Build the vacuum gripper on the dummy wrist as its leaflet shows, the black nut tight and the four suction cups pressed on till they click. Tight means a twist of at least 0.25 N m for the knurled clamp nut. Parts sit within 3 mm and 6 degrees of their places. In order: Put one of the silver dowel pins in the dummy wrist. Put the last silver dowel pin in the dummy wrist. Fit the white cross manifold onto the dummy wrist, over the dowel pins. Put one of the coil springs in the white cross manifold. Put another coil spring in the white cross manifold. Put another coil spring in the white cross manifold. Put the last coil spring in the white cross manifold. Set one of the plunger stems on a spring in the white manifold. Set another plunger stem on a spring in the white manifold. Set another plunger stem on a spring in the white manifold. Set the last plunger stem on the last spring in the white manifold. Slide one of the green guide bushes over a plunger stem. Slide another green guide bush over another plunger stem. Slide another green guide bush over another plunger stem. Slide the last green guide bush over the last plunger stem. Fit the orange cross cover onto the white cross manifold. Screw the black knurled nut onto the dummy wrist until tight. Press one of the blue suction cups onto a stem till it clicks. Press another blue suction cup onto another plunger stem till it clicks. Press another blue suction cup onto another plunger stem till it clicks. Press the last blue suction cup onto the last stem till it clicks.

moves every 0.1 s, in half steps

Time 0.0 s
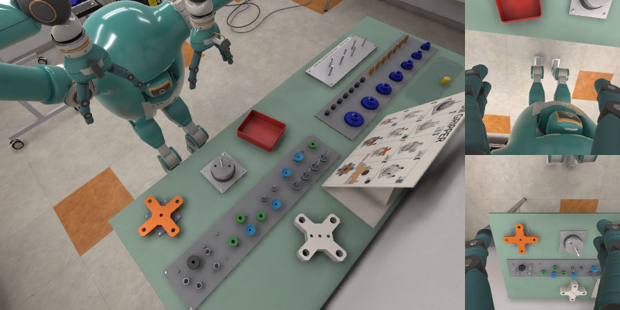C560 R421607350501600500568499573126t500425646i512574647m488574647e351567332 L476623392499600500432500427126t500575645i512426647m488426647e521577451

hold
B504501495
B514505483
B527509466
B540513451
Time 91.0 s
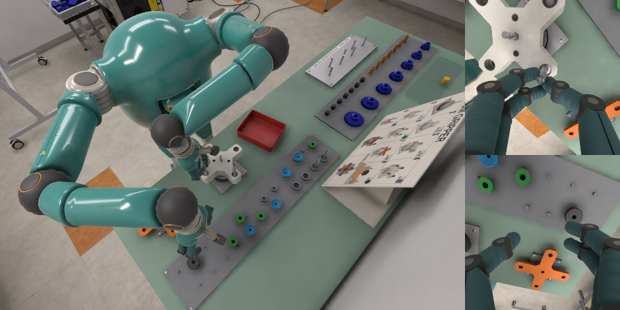C560 R472658280500600500458500409054t500463646i512535647m488535647e399611292 L468659329512598513496514401000t500507644i512489647m488498644e516590370

hold
hold
Lt500495498i500508497m500502499
L500498500t500499500i500501500m500501500
Lt500501500i500498500m500498500
L500496500t500503500i500497500m500497500
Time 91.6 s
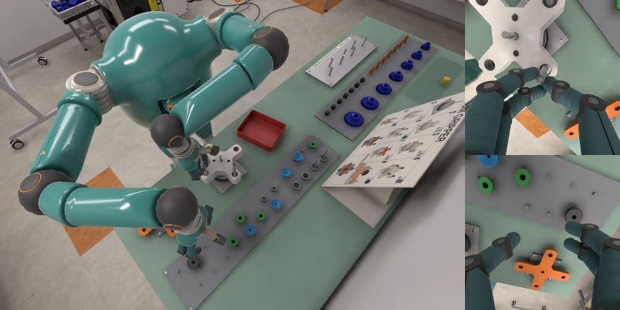C560 R472658280500600500458500409054t500463646i512535647m488535647e399611292 L467659329512598513496513401000t500508645i512488647m488498644e516590370

L500484500t500504499i500497499m500495500
L502468500t500509500i500493499m500489501
L512450502500502500500t500517500i500485499m500480502
L530442504t500518501i500485500m500478502
L561456509500502500500e540474534
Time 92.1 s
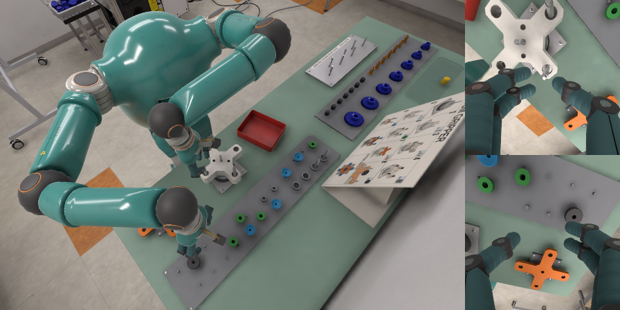C560 R472658280500600500458500409054t500463646i512535647m488535647e399611292 L471649329512598513495513401029t500524645i512475646m488481646e518586373

L591480515500502500500t500507500m500490501
L603502516500502500500t500503500
L605514515500502500500
L603518514500504500500
L605520515m500499500
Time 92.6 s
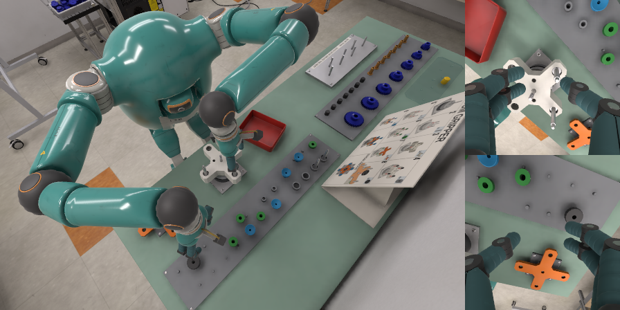C560 R472658280500600500458500409054t500463646i512535647m488535647e399611292 L494648332512599512493513401043t500531645i512470646m488471647e536586385

L603520514500502500500
L603520514500502500500
L603520514500504500500e544512549
L603520514500504500500
L601520514
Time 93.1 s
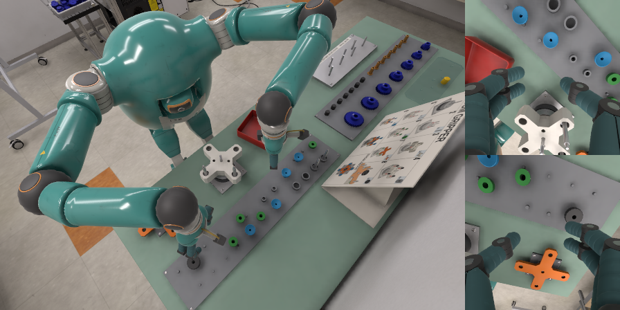C560 R472658280500600500458500409054t500463646i512535647m488535647e399611292 L525654336511599511490512401043t500531645i512470646m488470647e550591398

L601522516500502500500
L603524514500502500500
L601526514500504500500
L591530513
L575536511500502500500
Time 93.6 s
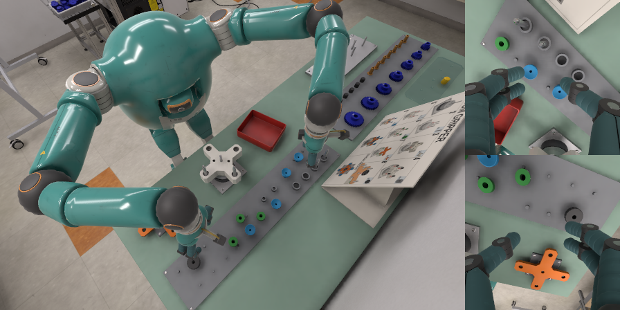C560 R472658280500600500458500409054t500463646i512535647m488535647e399611292 L552661340511599511487512402043t500531645i512470646m488470647e557597408

L550536507
L524528503
L508514501
L502504500
hold
hold
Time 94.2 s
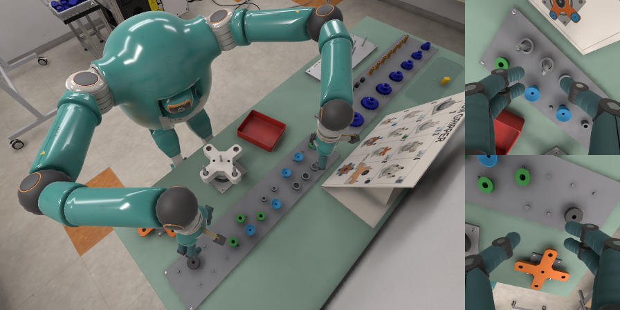C560 R472658280500600500458500409054t500463646i512535647m488535647e399611292 L559667341511599511487512402043t500531645i512470646m488470647e559601409

hold
L498508500t500495500i500505500m500505500
L498516500500502502500e500500500
L500524500m500505500
L502528500t500495500i500505500m500505500
L500530502t500495500i500505500m500505500
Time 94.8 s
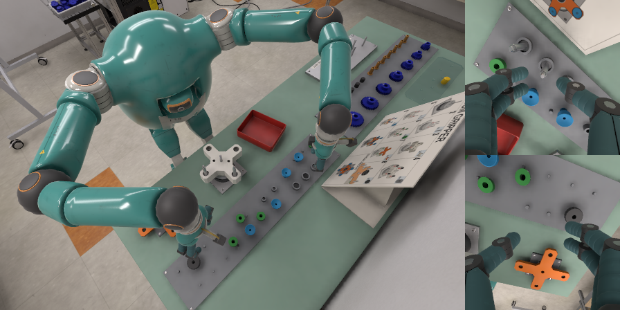C560 R472658280500600500458500409054t500463646i512535647m488535647e399611292 L559672341510599511486512402033t500525645i512475646m488476647e559602409

L500522500t500495500i500505500m500505500
L500516500t500495500i500505500m500505500
L500510500t500495500i500505500m500505500
Lt500495500i500505500m500505500
Lt500495500i500505500m500505500
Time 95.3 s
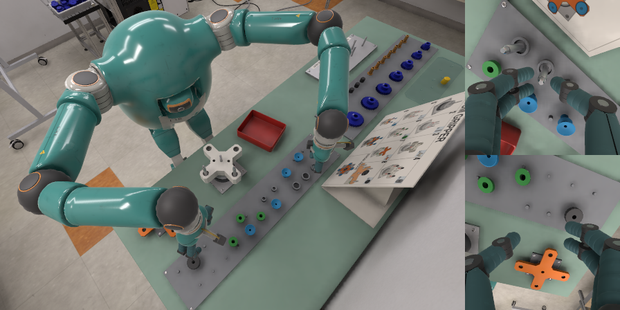C560 R472658280500600500458500409054t500463646i512535647m488535647e399611292 L559676341510599511486512402018t500518645i512482646m488483647e559604409

Lt500495500i500505500m500505500
Lt500495500i500505500m500505500
Lt500495500i500505500m500505500
Lt500495500i500505500m500505500
Lt500495500i500505500m500505500
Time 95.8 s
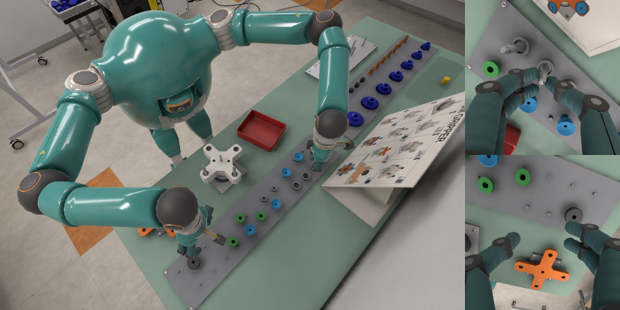C560 R472658280500600500458500409054t500463646i512535647m488535647e399611292 L559676341510599511486512402005t500511645i512489647m488490647e559604409

Lt500501500i500500499m500505500
Lt500501500m500505500
Lt500494498i500506498m500503499
Lt500488495i500510497m500505497
Lt500485493i500513496m500507495
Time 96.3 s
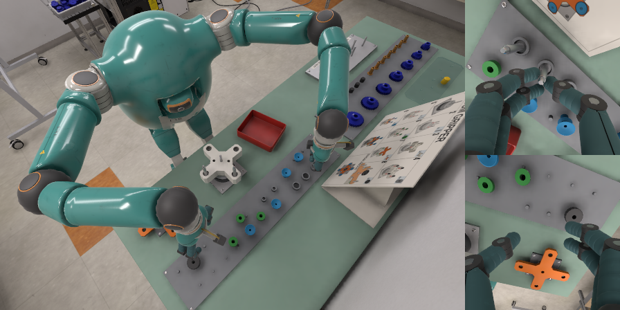C560 R472658280500600500458500409054t500463646i512535647m488535647e399611292 L559676341510599511486512402000t500510646i512489647m488495646e559604409

L500498500i500513495
L500488500t500492497i500511496m500502499
L500476500t500496499i500508497m500499501
L494460501498500500500
L481450503
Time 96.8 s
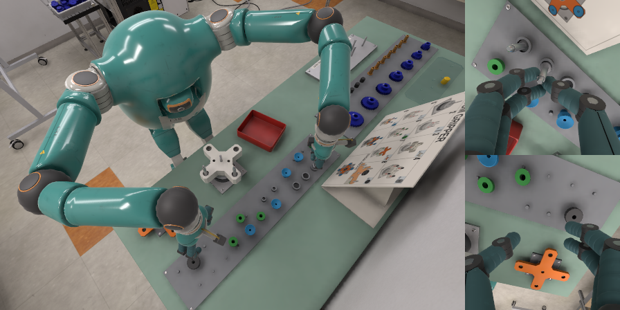C560 R472658280500600500458500409054t500463646i512535647m488535647e399611292 L559671341510599510486511402000t500508645i512489647m488497645e559602410

L453448506
L426450508
L408460509
L399470512e484472486
L395478512e482472483
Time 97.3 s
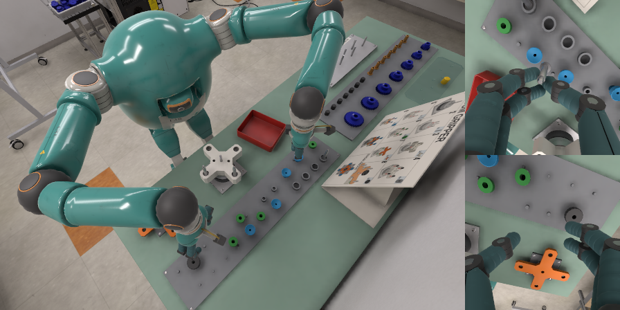C560 R472658280500600500458500409054t500463646i512535647m488535647e399611292 L539659344511599510486511402000t500508645i512489647m488497645e557594409

L395482512t500493497i500509497e479476475
L395484512t500494497
L395484512t500495498i500508497
L395484512
L398484510i500509497
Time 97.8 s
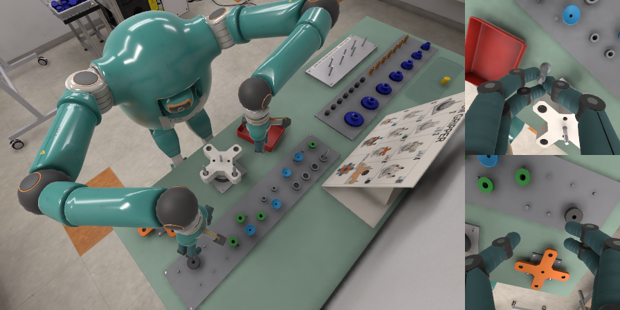C560 R472658280500600500458500409054t500463646i512535647m488535647e399611292 L510654347511599510486511402000t500508645i512489647m488497645e550589401

L396484510i500508497
L395482512e452472457
L395484512
L397488512t500494497i500509497
L404498511t500495498i500508497
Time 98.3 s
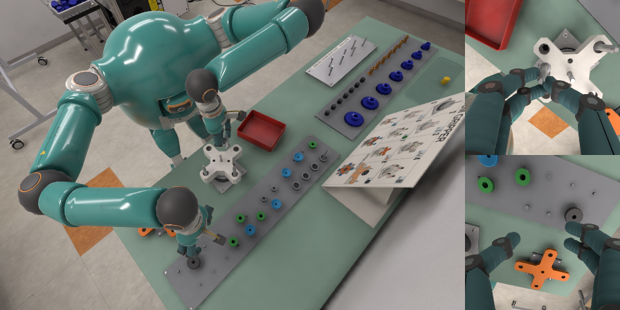C560 R472658280500600500458500409054t500463646i512535647m488535647e399611292 L482650351511599510486512402000t500508645i512489647m488497645e536582388

L416508508
L443516506
L471520502
L490514501
hold
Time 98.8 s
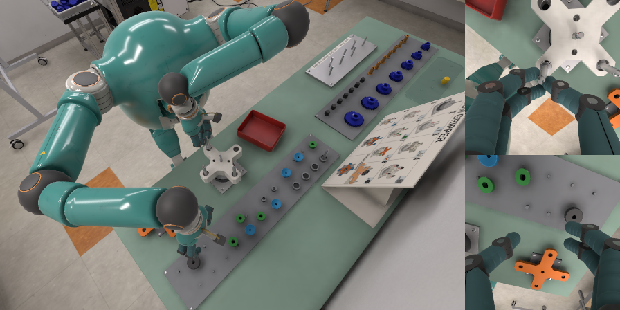C560 R472658280500600500458500409054t500463646i512535647m488535647e399611292 L469654352511599510486512402000t500508646i512489647m488497645e528582381

hold
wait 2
L502502500
L500506500500502498500
L500510500
L500510500
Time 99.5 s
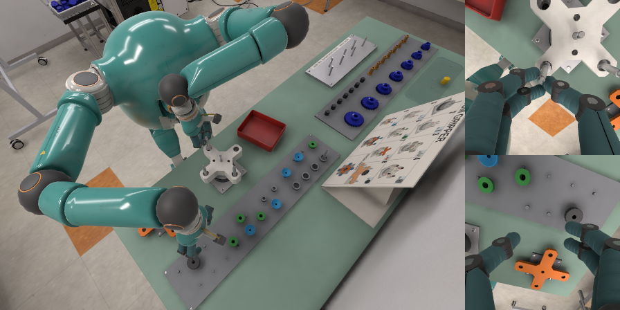C560 R472658280500600500458500409054t500463646i512535647m488535647e399611292 L469655352511599510485512402000t500508646i512489647m488497645e528583380

L500510500
L500508498
L500508498
L500508500
L500510502
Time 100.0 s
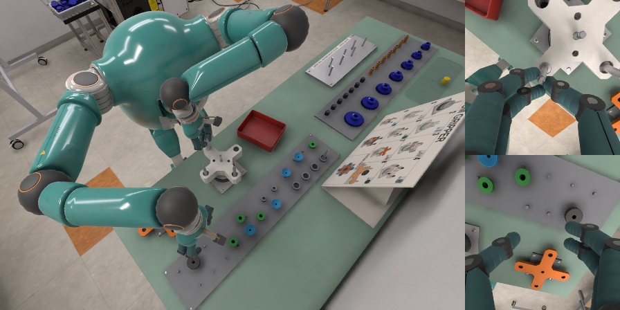C560 R472658280500600500458500409054t500463646i512535647m488535647e399611292 L469657352511599510485512402000t500508646i512489647m488497645e528584380

L500510500
hold
L500502500
hold
hold
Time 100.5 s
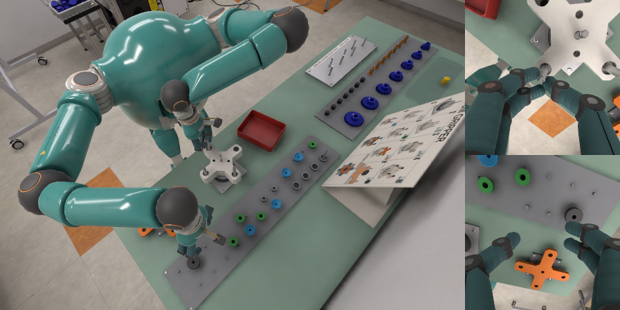C560 R472658280500600500458500409054t500463646i512535647m488535647e399611292 L469659352511599510485512402000t500508646i512489647m488497645e528585379

R511508508 Lt500496498i500506497
R524516517 L500498500t500499499i500502499
R540528530 Lt500501500i500499500m500499500
R555538538 L500496500t500502500i500498500m500497500
R566548546 L500484500t500503500i500497500m500496500
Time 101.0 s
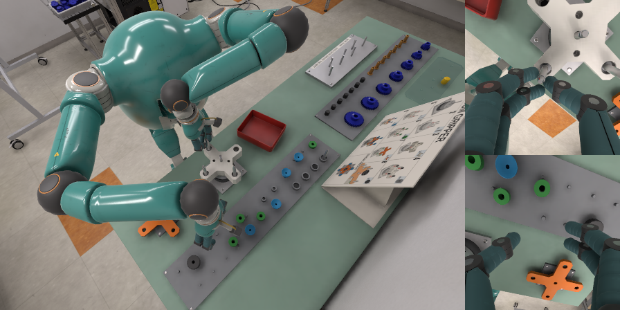C560 R482665287500600500458500409054t500463646i512535647m488535647e406614293 L469658352511599511485512402002t500510646i512487647m488496645e528585379

R572552548 L504470499t500504500i500496500m500495500
R566550548 L526466500t500512500i500489500m500486502e517480525
R555546540 L553472499t500519500i500483500m500478502
R539538528 L581488501i500486499m500480501
R522530515 L599504500m500486500
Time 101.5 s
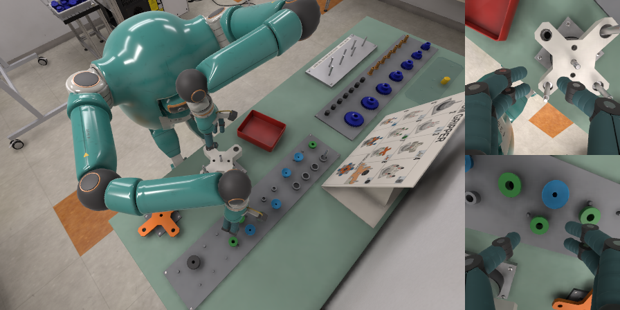C560 R496676297500600500459500409054t500463646i512535647m488535647e421621297 L479652352511599510485512402034t500527646i512473647m488477646e535582387

R509516505 L607512499m500493500
L607516499i500499500
L605516499t500501500
L605516499e547518557
L605516499e539516554
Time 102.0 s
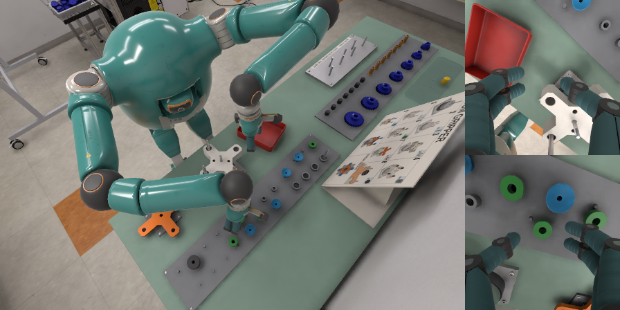C560 R497678297500600500458500409054t500463646i512535647m488535647e422622297 L508656351511599510485512402043t500531646i512470647m488470646e551589402

L605514499e533516551
L605516499e530516549
L605514499
L605514499
L607516499500500500500
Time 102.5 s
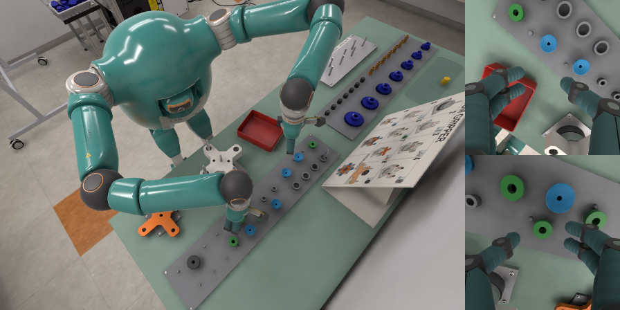C560 R497678297500600500459500409054t500463646i512535647m488535647e422622297 L540660350511599510485512402044t500531646i512470647m488470646e558594414

L605516499
L603518498
L595518497
L585520498
L559520500
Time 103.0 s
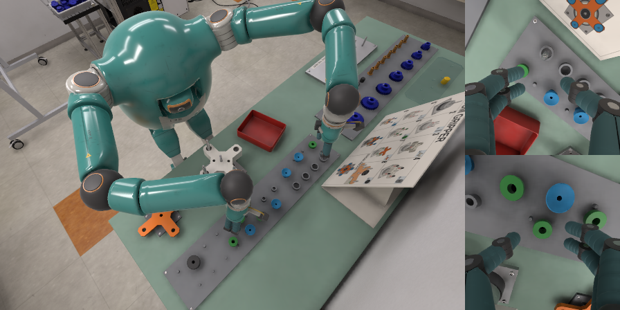C560 R497678297500600500458500409054t500463646i512535647m488535647e422622297 L565665350510599510485512402044t500531646i512470647m488470646e562599419

L534518501
L514512500
L504504499
hold
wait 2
L500506500t500495500i500505500m500505500
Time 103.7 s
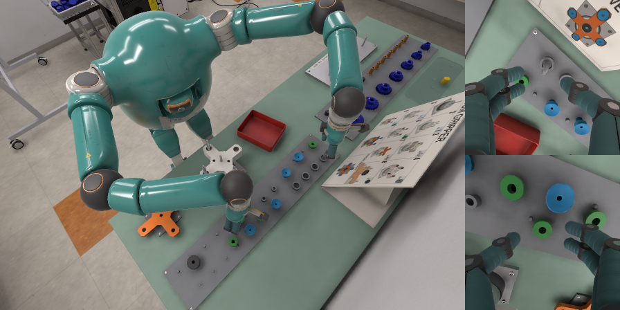C560 R497678297500600500459500409054t500463646i512535647m488535647e422622297 L568667350511599510485511402044t500531646i512470647m488470646e562601419

L500516500
L500524500502502500500t500495500i500505500e499504492
L500528500t500495500i500505500m500505500e499504492
L500526498t500495500i500505500m500505500
L500522500t500495500i500505500
